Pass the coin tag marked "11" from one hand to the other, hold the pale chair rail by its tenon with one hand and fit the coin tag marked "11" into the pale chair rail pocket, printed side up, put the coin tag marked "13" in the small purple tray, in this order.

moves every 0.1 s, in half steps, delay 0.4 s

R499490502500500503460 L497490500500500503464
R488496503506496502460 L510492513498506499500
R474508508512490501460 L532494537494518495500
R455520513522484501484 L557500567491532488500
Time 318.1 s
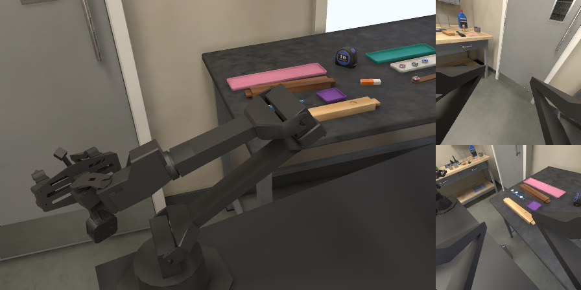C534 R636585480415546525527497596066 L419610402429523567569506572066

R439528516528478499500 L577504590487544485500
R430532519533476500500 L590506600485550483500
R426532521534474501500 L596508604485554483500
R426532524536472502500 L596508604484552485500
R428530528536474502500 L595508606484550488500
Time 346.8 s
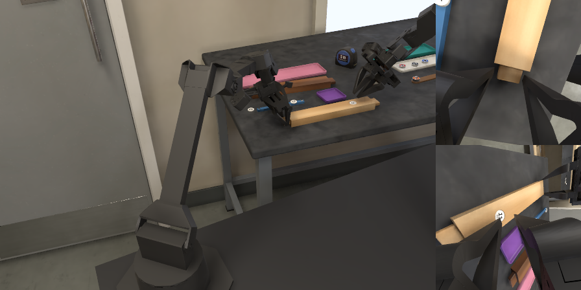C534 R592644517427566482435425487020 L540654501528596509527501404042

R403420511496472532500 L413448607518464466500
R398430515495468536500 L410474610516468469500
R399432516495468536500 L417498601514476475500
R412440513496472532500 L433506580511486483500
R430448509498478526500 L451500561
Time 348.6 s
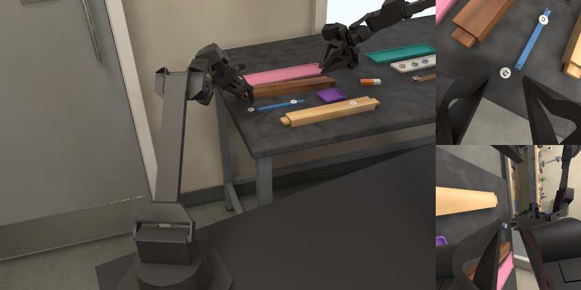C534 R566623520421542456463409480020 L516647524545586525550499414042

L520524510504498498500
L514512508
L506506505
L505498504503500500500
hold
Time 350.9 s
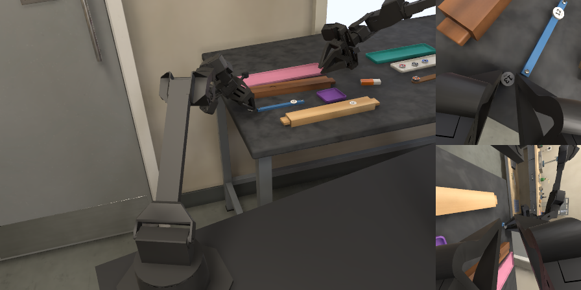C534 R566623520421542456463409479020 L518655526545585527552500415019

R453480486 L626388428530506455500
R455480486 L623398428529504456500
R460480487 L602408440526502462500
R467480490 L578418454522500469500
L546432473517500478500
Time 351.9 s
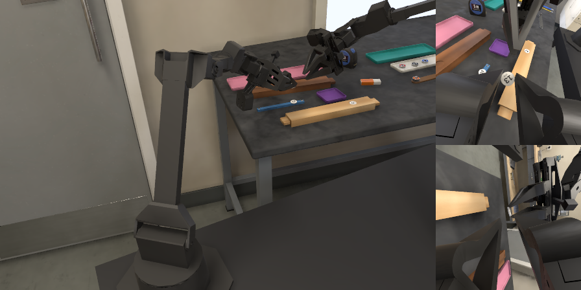C534 R555625515421542456463409480020 L548629509572557539548500412019

hold
R480488490501502506500
R471498482500504507500
R466502476501506508500
R470500474501504508500
R479496481
R487490490
hold
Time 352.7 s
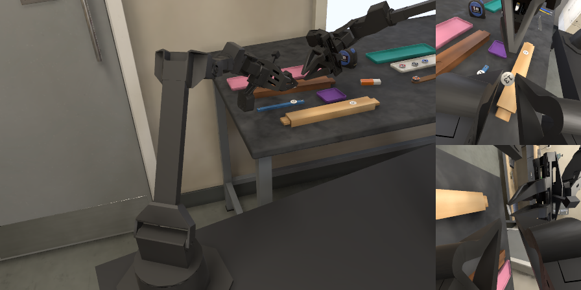C534 R554625515420542457463409481020 L548629509573556540548500412019

hold
hold
hold
hold
R488484496
R481482495501500506500
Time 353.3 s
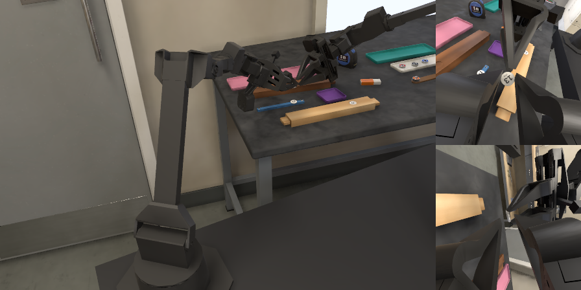C534 R550627512418540459465408481020 L548629509573556540548500412019

R476480494
R476476494
R482476494
hold
hold
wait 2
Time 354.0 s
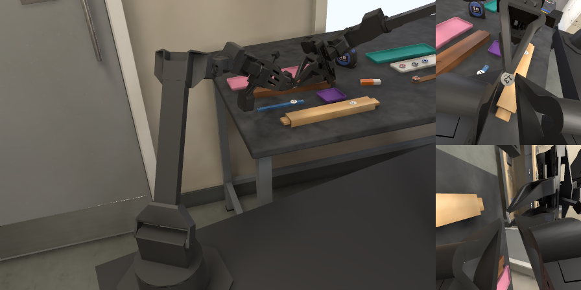C534 R548628512418540459465408482020 L548629509573556540548500412019

hold
hold
R490476500502500504480
hold
hold
R491476498
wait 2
L502468504505500496500
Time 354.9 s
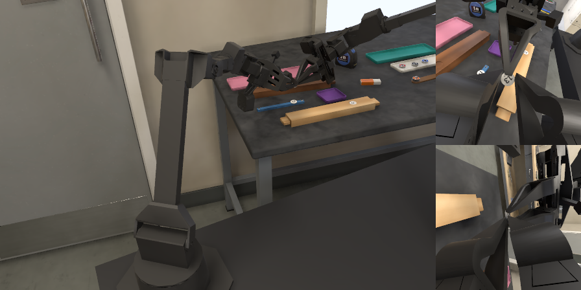C534 R548628512418540459465408482001 L548629509573556540548500412019

hold
hold
hold
L502468504507500498521
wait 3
L494464501
L476452492508498496500
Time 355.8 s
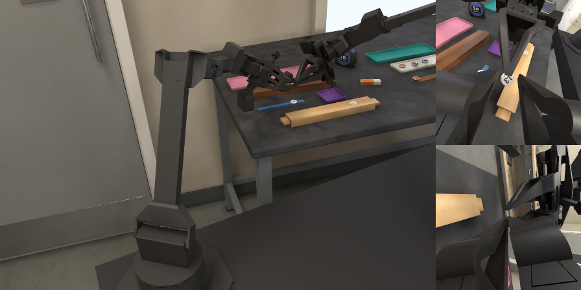C534 R547628512418540459465408482001 L548629509573556540548500412039

R501476506503502502500 L453444479507496498500
R525478527505508496500 L429436468503492502500
R552484550510514487500 L416438458500486507500
R580490577513522480500 L415446447495482514500
R596492594517526475500 L420454441494480518500
R601502598518528473500 L425456437493480520500
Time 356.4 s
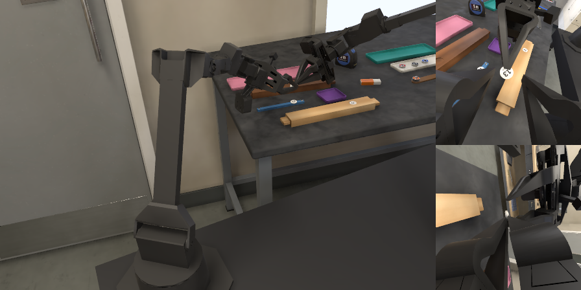C534 R548628512418540459464408482001 L545629506572556540548500412040

R600510593518526471500 L423458436491478521500
R600512590518526471500 L420462436490478523500
R593508582516524472500 L422464440491480521500
R579498571516520477500 L433468449494484518500
R558490555514514485500 L451470462497488513500
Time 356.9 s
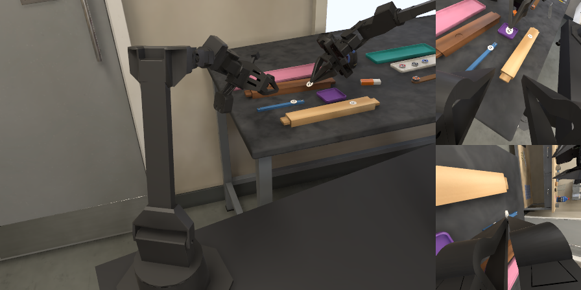C534 R561634524422555471447417483001 L531625497562566542557498418040

R534480534510508493500 L469472478
hold
hold
R500464507
hold
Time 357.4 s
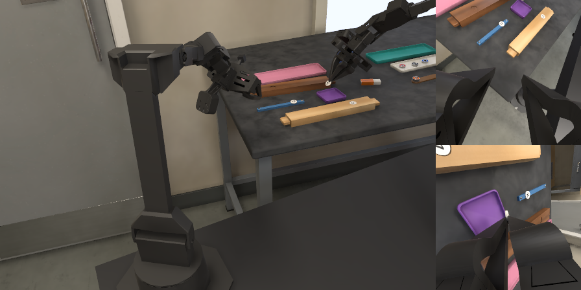C534 R579642539433573487428432486001 L518623485546578542568499426040

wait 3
R491488498502502504500
R486512489500502503500
R482528484498504503500
R482538481
R484532485
R488520493
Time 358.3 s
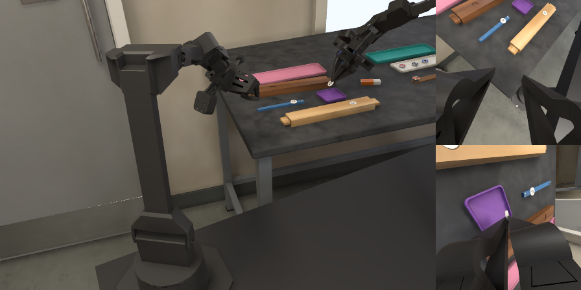C534 R580643540434574487427433487001 L517624484545579542568500426040

R490508497
hold
hold
hold
R494490498503500502510
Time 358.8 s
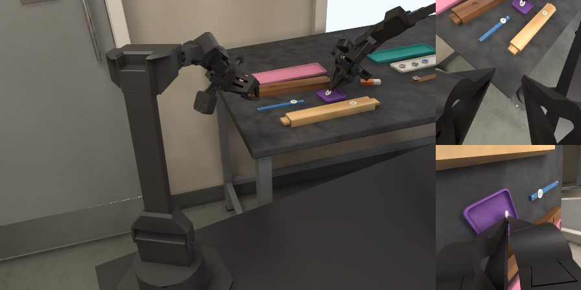C534 R578650537434574487427433489001 L517624484545579542568500426040

R494490498503500502508
hold
hold
R492486497
hold
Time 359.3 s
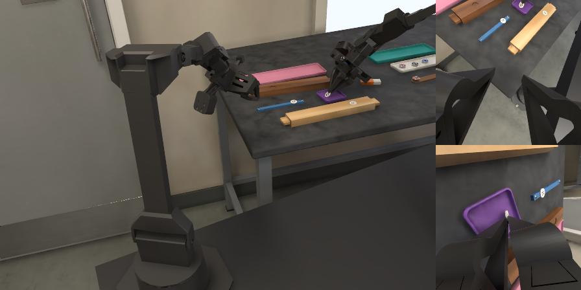C534 R578651538434574488427433490003 L517624484545579542568500426040

R494484498
R498476503504500505500
R504468508505500506500
R508466509
R511464511
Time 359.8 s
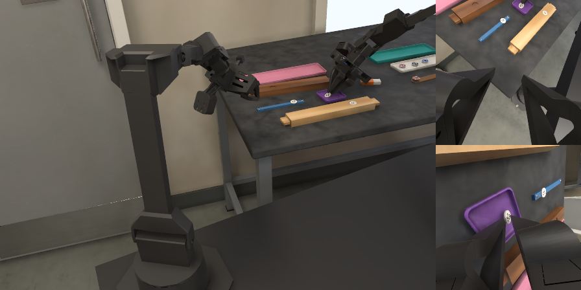C534 R578652538434574488427433490009 L517624484545579542568500426040

R513462513
R513464513
R511464511
R510462510
R506444512
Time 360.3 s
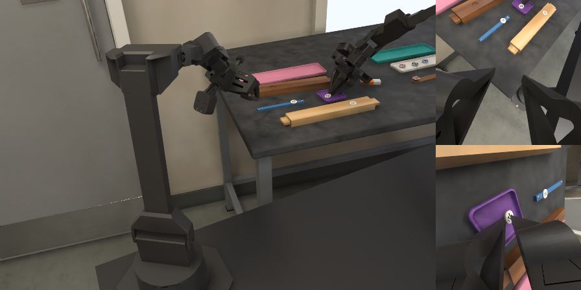C534 R579652537434574488427433489009 L517624484545579542568500426040

R503424515
R508398516508502506500
R514374518
R531356522
R553350523
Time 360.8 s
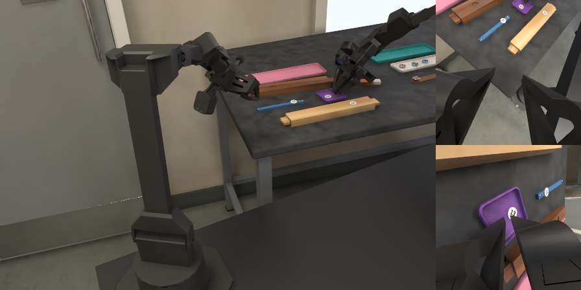C534 R582651538434574488427433489009 L517624484545579542568500426040

R574366525508500506500
R587388522506500505500
R581414519
R569438512
R545456507
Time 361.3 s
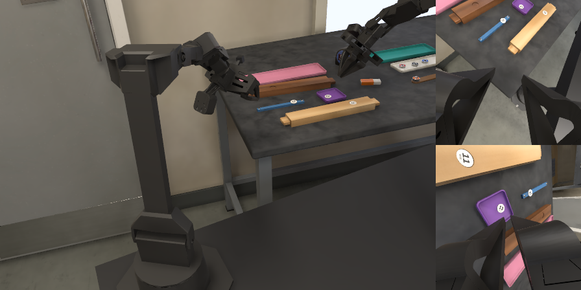C534 R587636538434574488427433489009 L517624484545579542568500426040

hold
hold
hold
hold
hold
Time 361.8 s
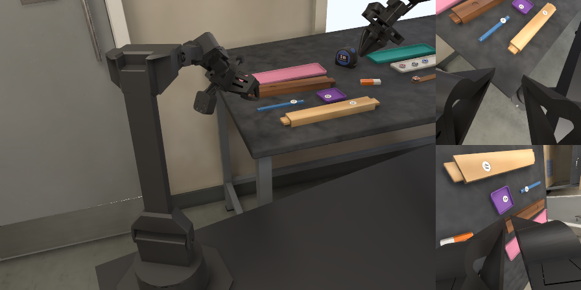C534 R601624542434574488427433489009 L517624484545579542568500426040

hold
R498480503505500504500
hold
hold
hold
R498480503505500504531
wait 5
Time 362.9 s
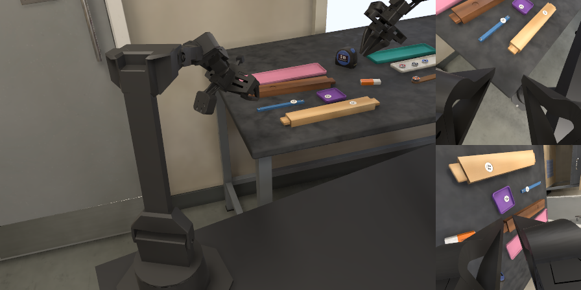C534 R602623542434574488427433489030 L517624484545579542568500426040

hold
hold
hold
hold
hold
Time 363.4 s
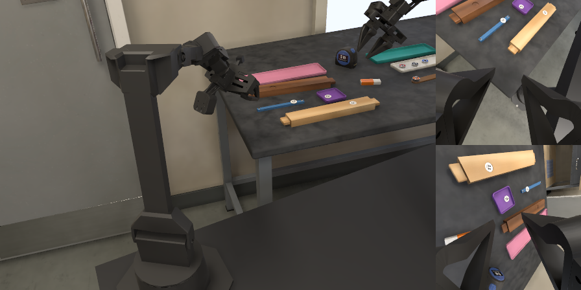C534 R602623542434574488427433489040 L517624484545579542568500426040

hold
hold
hold
hold
hold
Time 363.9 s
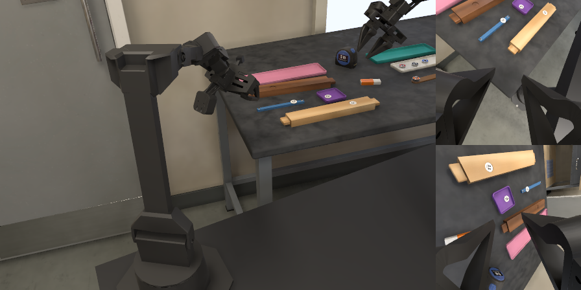C534 R602623542434574488427433489040 L517624484545579542568500426040

done
